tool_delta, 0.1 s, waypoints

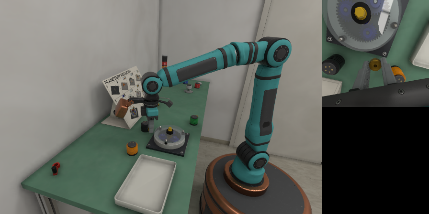R -34 446 708, 0 100 -1, 22 -1 -98, 24. Camera 537, 1 42 91, 100 -4 0

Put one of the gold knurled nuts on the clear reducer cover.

R527473496501501510476
